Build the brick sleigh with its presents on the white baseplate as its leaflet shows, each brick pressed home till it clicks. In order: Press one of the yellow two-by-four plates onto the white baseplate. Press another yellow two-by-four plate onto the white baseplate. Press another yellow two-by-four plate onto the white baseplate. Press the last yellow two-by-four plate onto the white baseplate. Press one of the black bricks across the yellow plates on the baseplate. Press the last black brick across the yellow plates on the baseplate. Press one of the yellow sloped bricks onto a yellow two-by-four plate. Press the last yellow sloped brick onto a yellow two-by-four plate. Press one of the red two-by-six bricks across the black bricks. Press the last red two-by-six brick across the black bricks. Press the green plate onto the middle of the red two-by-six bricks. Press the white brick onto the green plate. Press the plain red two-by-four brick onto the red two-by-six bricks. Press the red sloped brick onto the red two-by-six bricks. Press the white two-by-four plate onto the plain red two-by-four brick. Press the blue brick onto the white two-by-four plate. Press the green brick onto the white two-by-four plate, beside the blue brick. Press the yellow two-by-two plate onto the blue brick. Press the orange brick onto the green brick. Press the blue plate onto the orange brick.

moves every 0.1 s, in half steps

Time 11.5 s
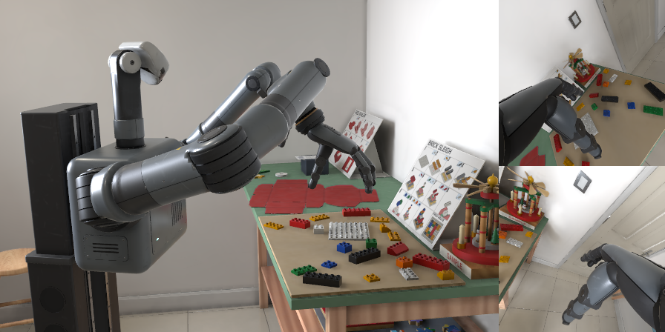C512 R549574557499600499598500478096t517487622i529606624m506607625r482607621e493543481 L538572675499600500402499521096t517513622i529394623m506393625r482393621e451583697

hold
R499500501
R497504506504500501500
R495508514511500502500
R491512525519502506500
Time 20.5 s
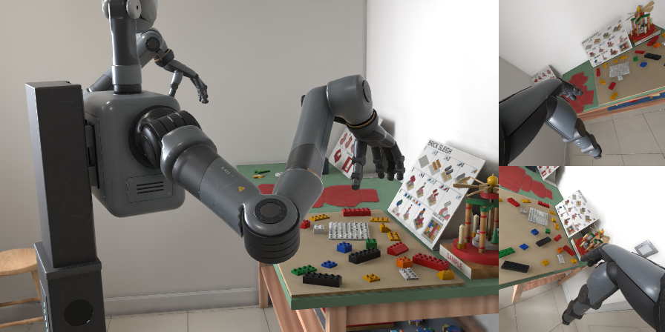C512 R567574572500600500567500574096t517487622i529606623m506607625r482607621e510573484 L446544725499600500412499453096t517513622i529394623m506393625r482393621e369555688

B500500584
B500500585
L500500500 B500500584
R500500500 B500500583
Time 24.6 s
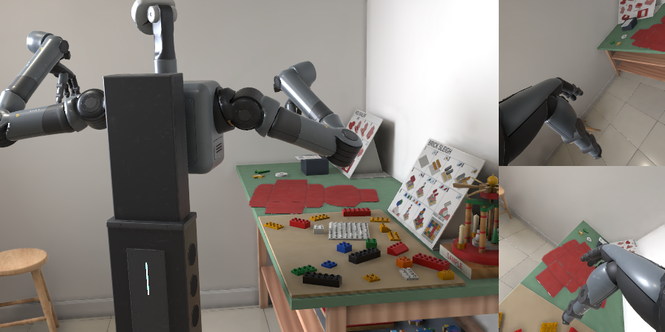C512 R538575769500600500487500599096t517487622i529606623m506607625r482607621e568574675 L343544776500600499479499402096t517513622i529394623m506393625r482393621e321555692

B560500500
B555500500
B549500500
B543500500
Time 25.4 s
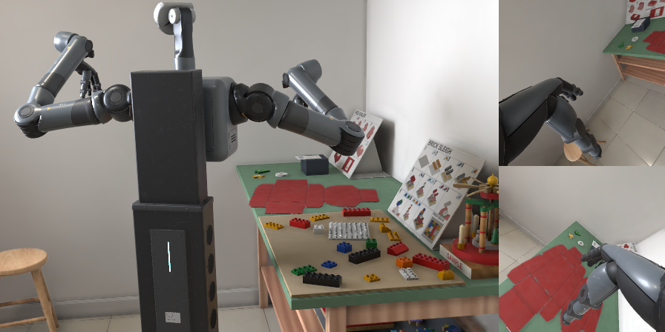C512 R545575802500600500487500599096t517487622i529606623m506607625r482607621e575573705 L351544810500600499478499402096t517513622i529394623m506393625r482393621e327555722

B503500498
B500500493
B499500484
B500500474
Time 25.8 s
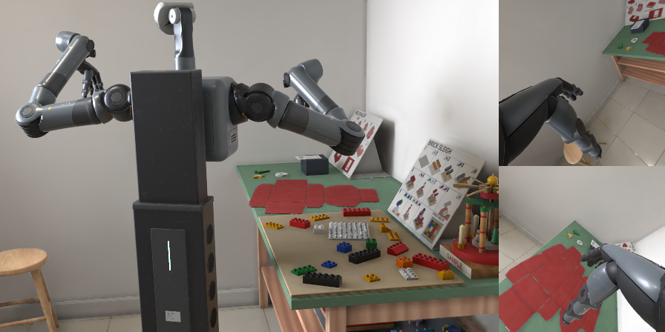C512 R547574800500600500489500599096t517487622i529606623m506607625r482607621e575573703 L353544812500600499477499403096t517513622i529394623m506393625r482393621e328555725

R504502501 L504500504 B500500465
L504500504 B500500456
B500500449
B500500442
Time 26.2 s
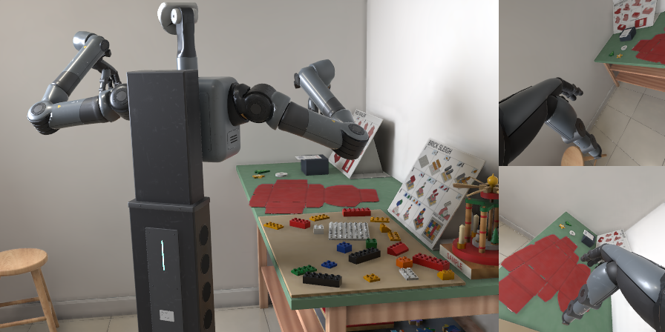C512 R560574787500600500501500600096t517487622i529606623m506607625r482607621e575574687 L369544824500600499464499407096t517513622i529394623m506393625r482393621e333555741

L501500499 B500500437
R501500499 L501500501 B500500431
B500500427
B500500423
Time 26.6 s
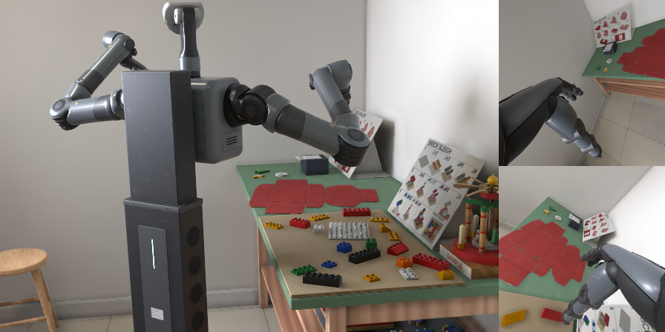C512 R577574763500600500522500598096t517487622i529606623m506607625r482607621e571574662 L397544838499600499446499416096t517513622i529394623m506393625r482393621e344555763

B500500420
L501500499 B500500418
B500500418
B500500418
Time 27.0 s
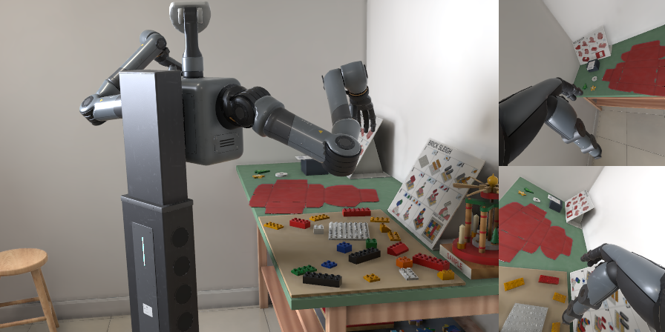C512 R589574729500600500545500589096t517487622i529606623m506607625r482607621e559574633 L433544846499600500427499431096t517513622i529394623m506393625r482393621e364555787

B500500422
B500500425
B500500428
B500500433
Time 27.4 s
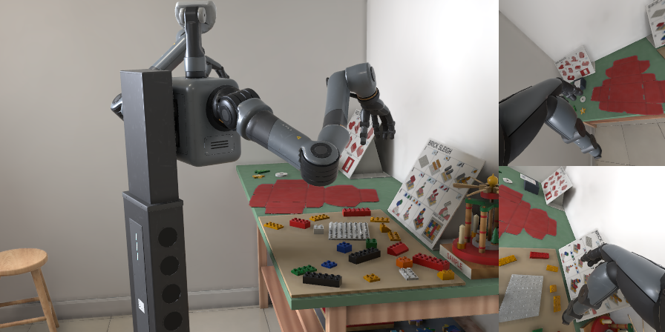C512 R594574696500600500564500577096t517487622i529606623m506607625r482607621e542574610 L469544846499600500413499450096t517513622i529394623m506393625r482393621e388555805

B500500440
B500500447
R499500501 L497498500 B500500454
B500500461
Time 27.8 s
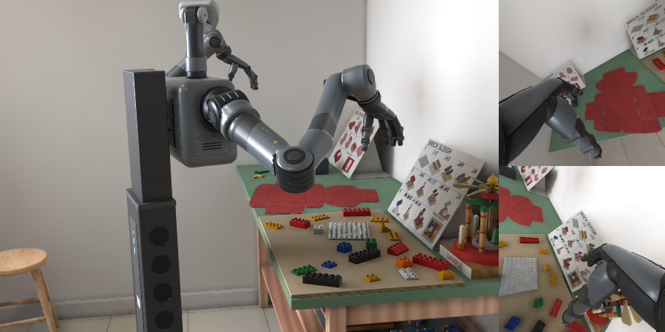C512 R592574672500600500576500565096t517487622i529606623m506607625r482607621e526574596 L494544841499600500406499465096t517513622i529394623m506393625r482393621e407555813

B500500470
R500500503 L499502501 B500500479
B500500488
R500498503 L496500502
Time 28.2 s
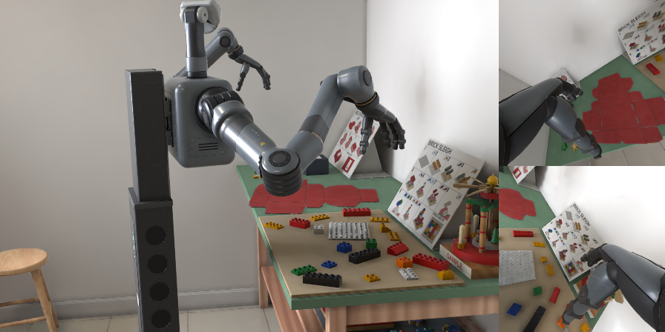C512 R590575662500600500581500559096t517487622i529606623m506607625r482607621e519574591 L504544837499600500404499472096t517513622i529394623m506393625r482393621e416555816

hold
L499500501
hold
hold
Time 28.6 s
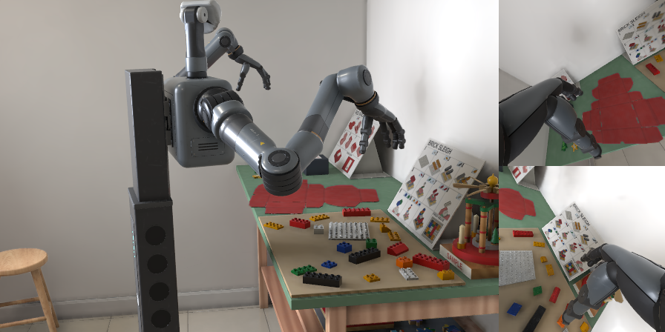C512 R590574663500600500581500559096t517487622i529606623m506607625r482607621e519573591 L503544838499600500404499472096t517513622i529394623m506393625r482393621e416555816

hold
Rm500496500
Rm500476498r501484502
Rm500450481r504457493
Ri500499500m500446458r505439466
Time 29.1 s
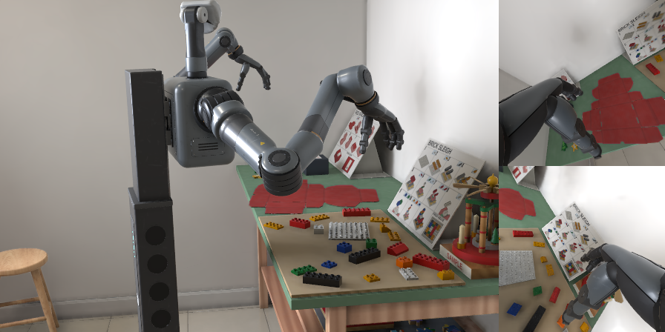C512 R590574663500600500581500559088t517487622i529606623m506578620r484586622e519573591 L503544838499600500404499472096t517513622i529394623m506393625r482393621e416555816

Rm500467458r503454449
Rm500488475r501480457
hold
Rm500499495r500500493
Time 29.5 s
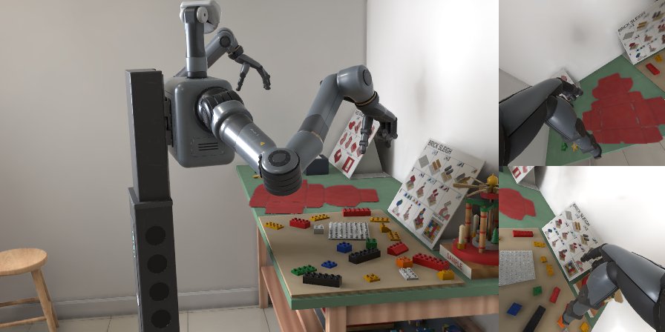C512 R590574663500600500581500559071t517487622i529605624m506544579r487540569e519573591 L503544838499600500404499472096t517513622i529394623m506393625r482393621e416555816

hold
R499502510
R498506523t500502500i500496501
R495512544t500507502i499488502
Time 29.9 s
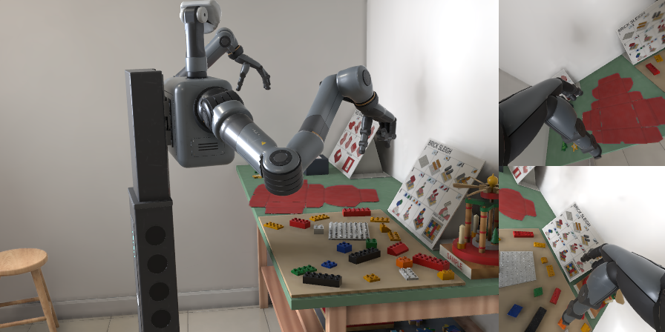C512 R589575666500600500581500559069t517488622i529602624m506544575r487540567e522573592 L503544838499600500404499472096t517513622i529394623m506393625r482393621e416555816

R492518563t500512502i499484499
R487526574501502499500t500513502i499487496
R483532579t500509500i499489489
R479540578i499489486
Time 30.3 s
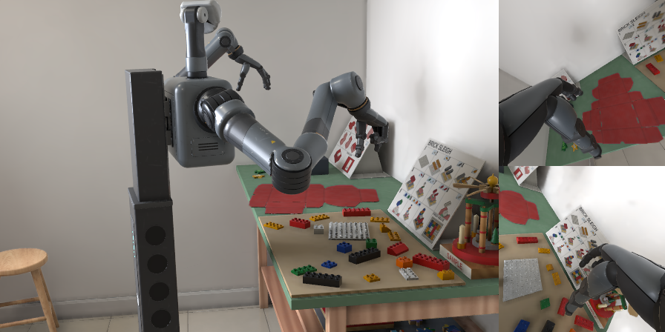C512 R587580680500600500581500558047t517501625i527584620m506544575r487540567e526574596 L503544838499600500404499472096t517513622i529394623m506393625r482393621e416555816

R474548574i500491489
R467556570501500499500t500502496i500497495
R464562567t500507490i500499499
R461566564t500512485
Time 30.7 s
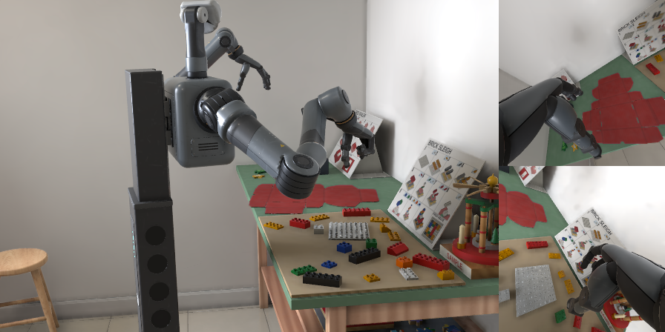C512 R580593696501600500581499558037t517507621i527576609m506544575r487540567e530580603 L503544838499600500404499472096t517513622i529394623m506393625r482393621e416555816

R455570562501502499500t500510487i500499500
R451572558t500504501i500495499m500500499r500500499
R446574554t500495504i500499500
R442572550t500499499i500499500
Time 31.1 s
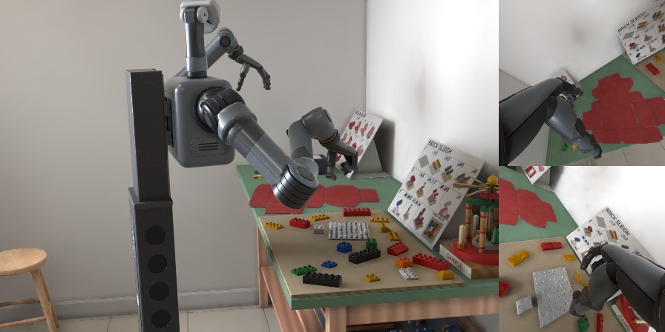C512 R569608709502600500582498558028t517514614i526573609m506544575r487540567e528588610 L503544838499600500404499472096t517513622i529394623m506393625r482393621e416555816

R437574549503500500500t501510495i500493498m500500498r500500498
R435574546t501519493i499486495m500500497r500500497
R429574544501502499500t500499498i501504501m500500501r500500501
R423570538t499496499i500507503
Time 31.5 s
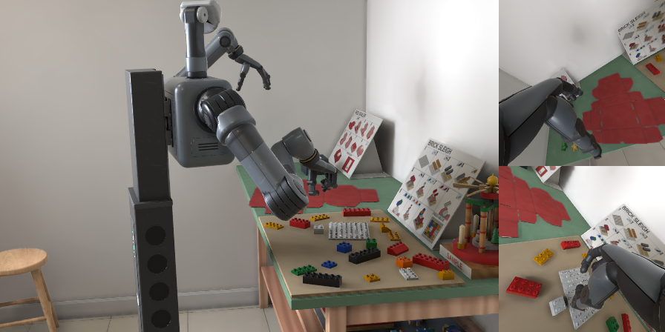C512 R554625719503600501582497557013t518525608i526566606m506544573r487540565e522598616 L503544838499600500404499472096t517513622i529394623m506393625r482393621e416555816

R420566535t499492500i501510503
R415562534
R414556530
R416546524
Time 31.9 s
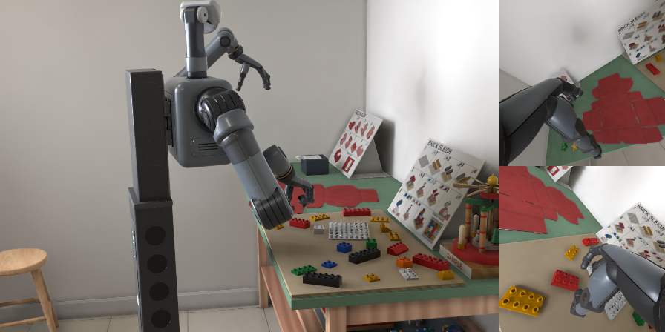C512 R536638726503600502582497557026t517518608i527575609m506544575r487540567e513605622 L503544838499600500404499472096t517513622i529394623m506393625r482393621e416555816

R423540520500502500500e468520517
R434532513e477514514
R448526510
R465518506
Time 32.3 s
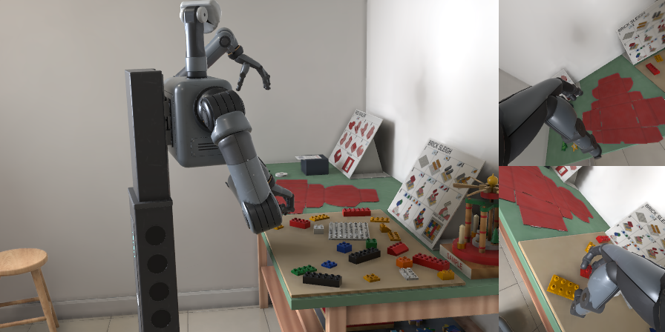C512 R521645730504600502583496556026t517517608i527576609m506544575r487540567e507609625 L503544838499600500404499472096t517513622i529394623m506393625r482393621e416555816

R478512504
R490504502
R497500500
hold
hold
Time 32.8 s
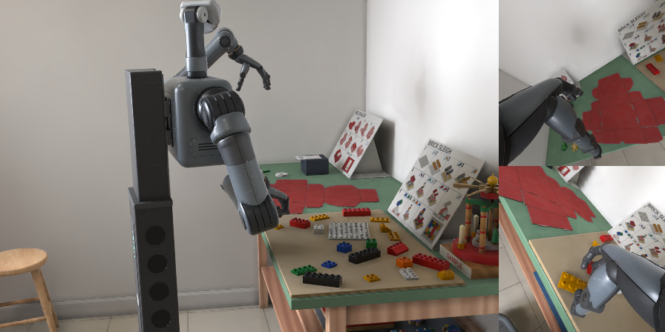C512 R518647730503600502583496556026t517517608i527576609m506544575r487540567e505610626 L503544838499600500404499472096t517513622i529394623m506393625r482393621e416555816

hold
R501506499501498499500
R501516499501496499500
R501528499
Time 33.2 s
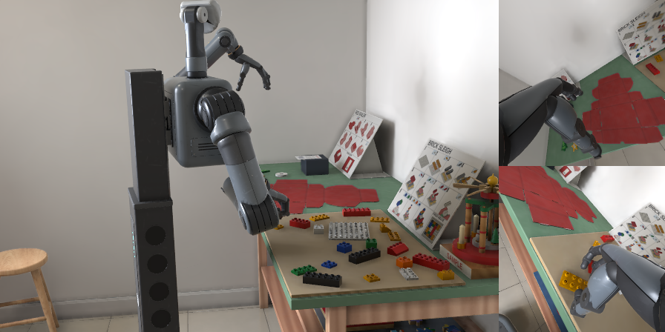C512 R518649730504600502581496558026t517517608i527576609m506544575r487540567e506609625 L503544838499600500404499472096t517513622i529394623m506393625r482393621e416555816

R501534499
R500528500
R500518500
R500512500
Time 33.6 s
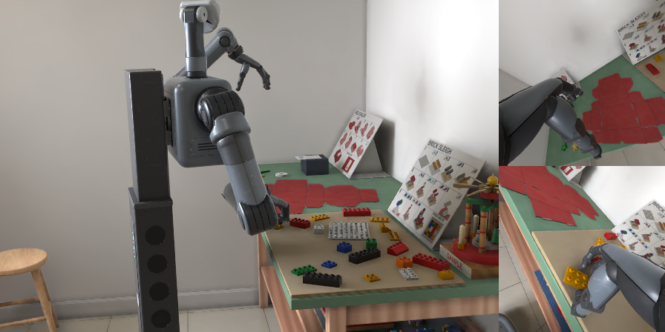C512 R518653730504600503581496558026t516518607i527576609m506544575r487540567e505609625 L503543837499600500404499472096t517513622i529394623m506393625r482393621e416555816

Rt501499501
hold
hold
R501506499t502499502
R501502499t502502501i500497499
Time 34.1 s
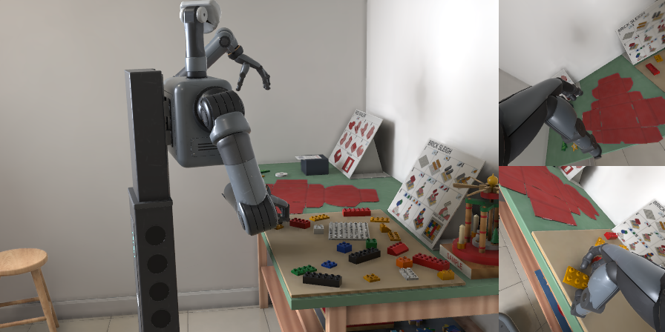C512 R518653730503600502581496558026t517518607i527575609m506544575r487540567e505609625 L503544838499600500404499472096t517513622i529394623m506393625r482393621e416555816

Rt501504501i500495500
R500504500t500505500i499495500
Ri499495500
Ri499495500
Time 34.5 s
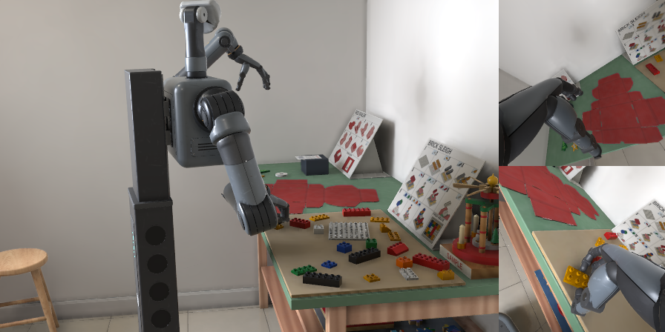C512 R518653730503600502581496558020t517520607i526569609m506544575r487540567e505609624 L503544838499600500404499472096t517513622i529394623m506393625r482393621e416555816

Ri500495500
Rt501504501i500495500
Ri500495500
Rt501500500i500499499
Rt501502499i500498498m500500498r500500498
Rm500500497r500500497
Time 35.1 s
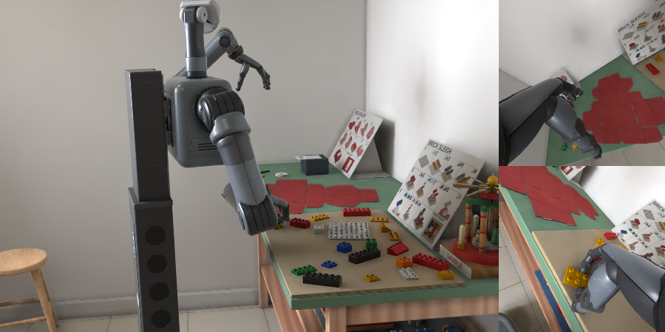C512 R518653730503600502581496558016t517522607i526565608m506544574r487540566e505609624 L503544838499600500404499472096t517513622i529394623m506393625r482393621e416555816

Rt500503500m500500497r500500497
Ri500497500m500500497r500500497
R500502500
R503500500m500500497r500501498
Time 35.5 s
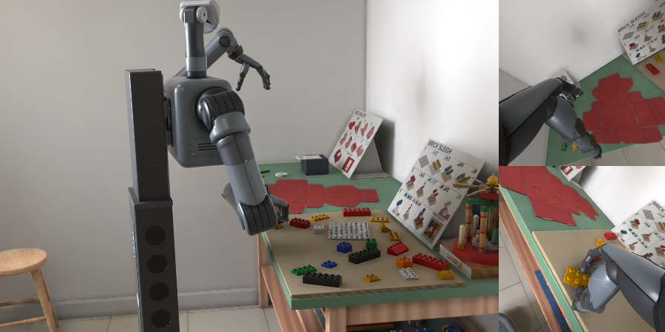C512 R518653730504600502582496558015t517523608i526565609m506544570r487540562e505609624 L503544838499600500404499472096t517513622i529394623m506393625r482393621e416555816

R503500500
R501494501
R500486500
R501472499e509498502
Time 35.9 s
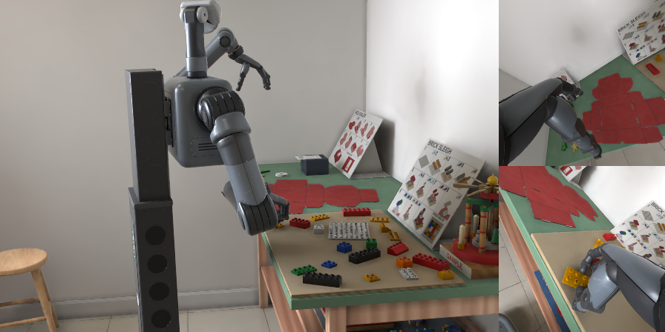C512 R518650730504600502581496558015t517523608i526565609m506544568r487541561e505609625 L503544838499600500404499472096t517513622i529394623m506393625r482393621e416555816

R505462497500502500500e510498504
R527462494500510500500e507500507
R552468490500520500500e506500508
R574480486500530500500e506500511
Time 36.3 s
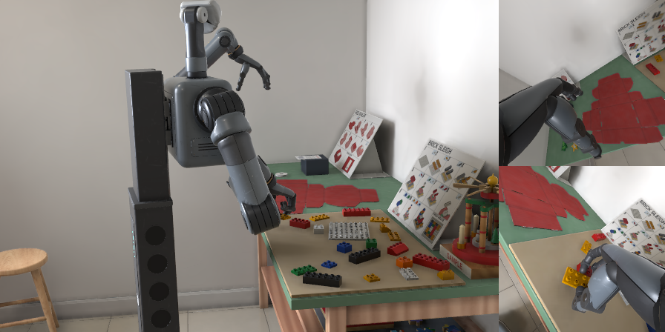C512 R526643729504600502587496549015t517523608i526565609m506544568r487541561e507609626 L503544838499600500404499472096t517513622i529394623m506393625r482393621e416555816

R588492482500536500500e506502514
R594496482500538500500e508502518
R595498481500538500500e511502521
R595500481499538499500e513502525
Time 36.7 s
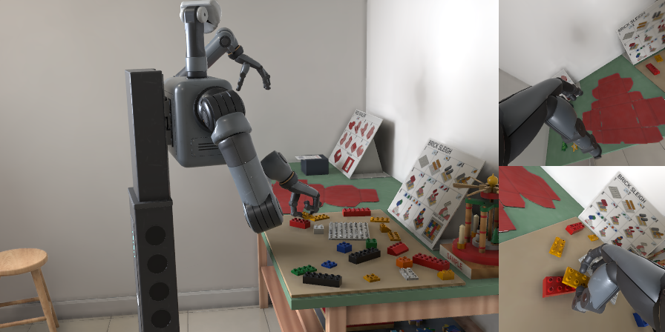C512 R547643725504600501597496522015t517523608i526565609m506544568r487541561e508609629 L503544838499600500404499472096t517513622i529394623m506393625r482393621e416555816

R595500481500538497500e517502529
R595498481501538499500e520500531
R595500481500538500500e522498536
R594500482500538500500e525494538
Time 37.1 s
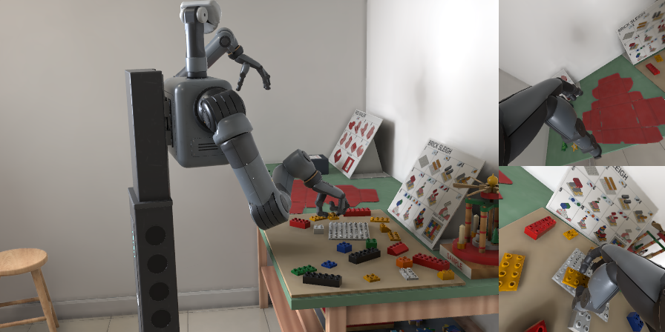C512 R568643721504600500600496493015t517523608i526565609m506544568r487541561e513610636 L503544838499600500404499472096t517513622i529394623m506393625r482393621e416555816

R587502484500536500500e528492538
R574506486500530497500
R559514488500524497500
R541520491500516500500
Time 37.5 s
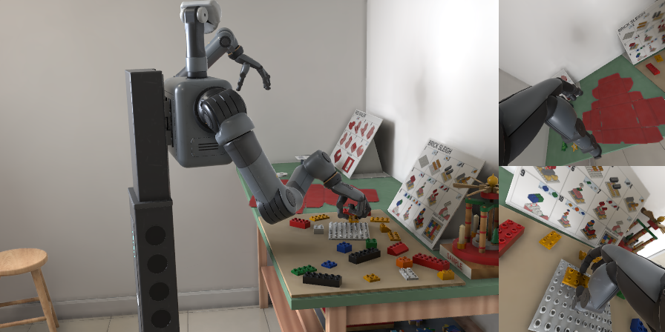C512 R583645718504600499596496472015t517523608i526565609m506544568r487541561e518608644 L503544838499600500404499472096t517513622i529394623m506393625r482393621e416555816

R522520496500508500500
R511512497
hold
hold
hold
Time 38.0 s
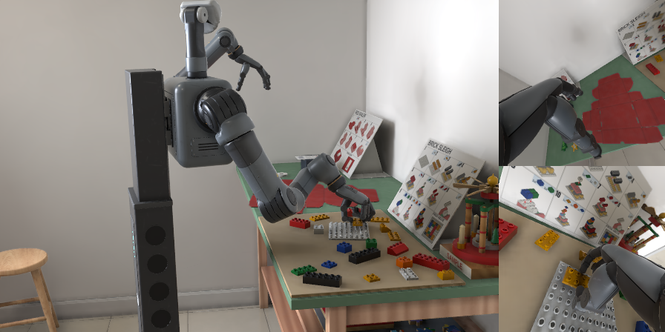C512 R586647718504600499595496470015t517523608i526565609m506544568r487541561e518608645 L503544838499600500404499472096t517513622i529394623m506393625r482393621e416555816

R500500500500502500500
hold
hold
R500504500504498504500
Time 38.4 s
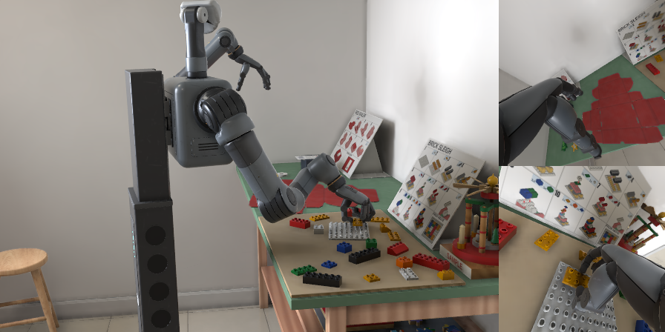C512 R586647718504600498595496469015t517523608i526565609m506544568r487541561e518608646 L503544838499600500404499472096t517513622i529394623m506393625r482393621e416555816

R503508500510496507500
R503510497
R503510497501500501500
R503508497
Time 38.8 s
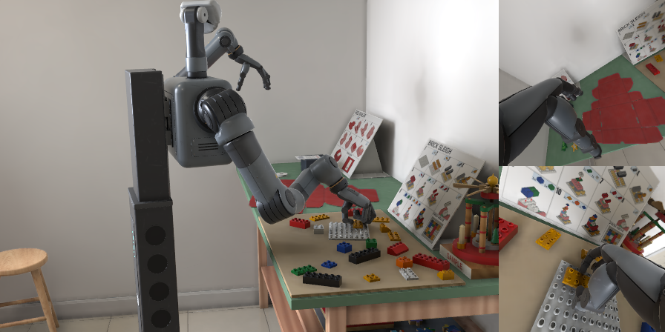C512 R586649717501600503595500470015t517523608i526565609m506544568r487541561e518608644 L503544838499600500404499472096t517513622i529394623m506393625r482393621e416555816

R501506499
R500506497
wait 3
R500504500
hold
hold
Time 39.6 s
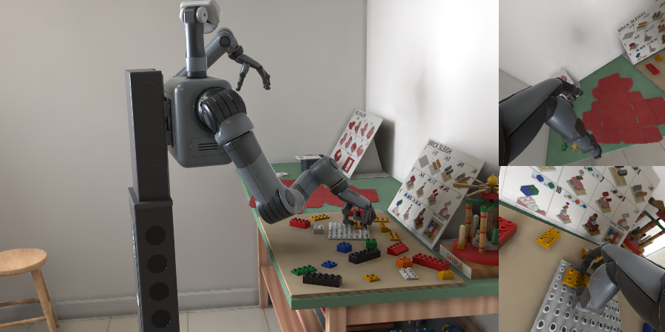C512 R586650717501600503595500470015t517523608i526565609m506544568r487541561e517608644 L503544838499600500404499472096t517513622i529394623m506393625r482393621e416555816

R500502500t500500499i500499499
R500500500t500499500i500499500
R500498500i500501500
Rt500498500i500502500
R499496499t500497500i500504500
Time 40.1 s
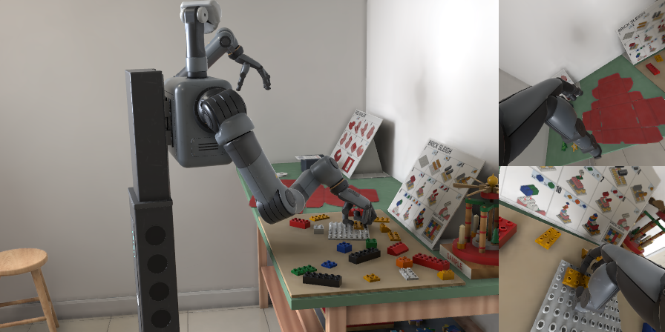C512 R586650717501600503595500470016t517522608i526566609m506544568r487541561e518608644 L503544838499600500404499472096t517513622i529394623m506393625r482393621e416555816

R499492499t501503500i500496500m500500507r500499505
R501488499t501510500
R500486500t500512500m500500505
R499490501499500501500t500510500i500495500
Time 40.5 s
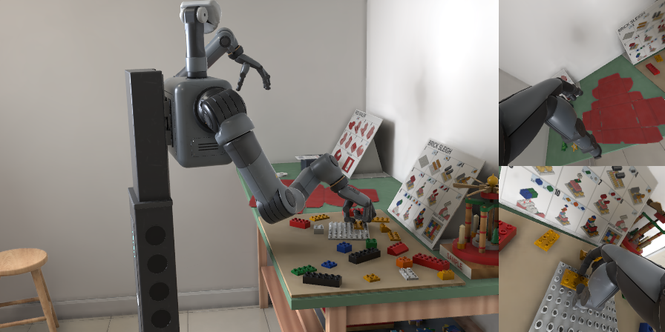C512 R586647717501600503595500470007t517529608i525562609m506544575r487540566e518608644 L503544838499600500404499472096t517513622i529394623m506393625r482393621e416555816

R500494503496500502500t500498499i500498499m500500499
R500496503494500500500t500495500i500498500m500499500
R500500503t500499500i500498500m500499500
R500502503499500501500m500500501
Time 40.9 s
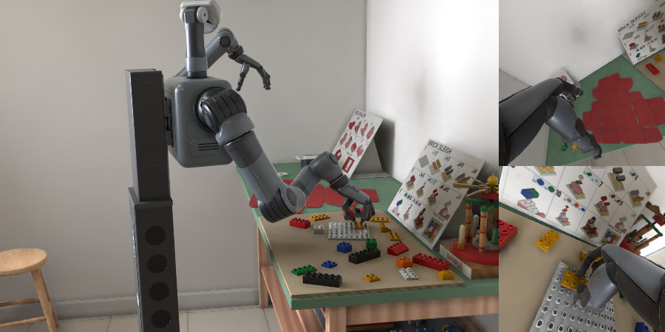C512 R586647718500600500595500470005t517530608i525559609m506543575r487540566e519607646 L503544838499600500404499472096t517513622i529394623m506393625r482393621e416555816

R500502500t500504500i500499500
R500502500t500501499i500499499
R500506500t501503498i500497498m500500498r500500499
R500512500t500500499i500499500m500500499r500500501
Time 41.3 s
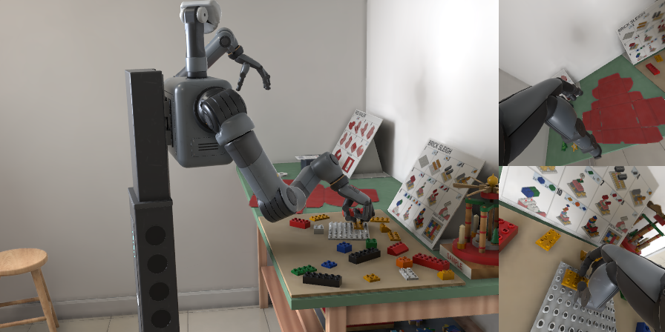C512 R586648718500600500595500470001t518533607i525556608m506544574r487540566e518608646 L503544838499600500404499472096t517513622i529394623m506393625r482393621e416555816

R499518499t500502500i500499500m500500499r500500499
R500522500t500503499i500498499m500500497r500500497
R500530500t500503500
R499532499m500500497r500500497e501500496
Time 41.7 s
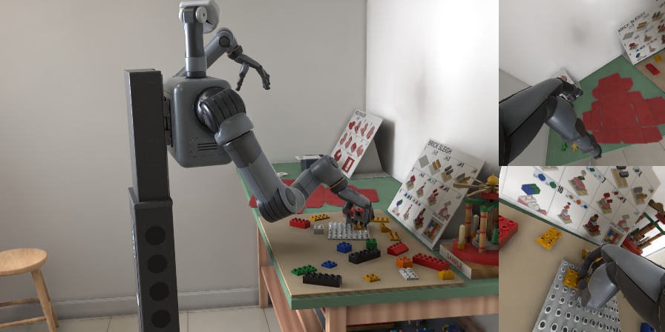C512 R586650718501600500595499470000t517536604i525555606m506544572r487540563e518607646 L503543837499600500404500472096t517513622i529394623m506393625r482393621e416555816

R499534499m500500497r500500497
R500534497m500500497
Rm500500497r500500497
hold
Rm500500497r500501498
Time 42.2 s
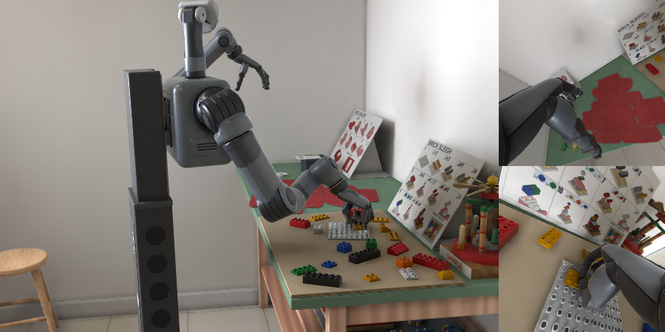C512 R586650718501600501595499470000t517536603i525554605m506544568r487540559e519607646 L502543837500600500404500472096t517513622i529394623m506393625r482393621e416555816

hold
hold
R500518497t500499503i500501503
R500504497t500496503i500505503m500500504r500500503
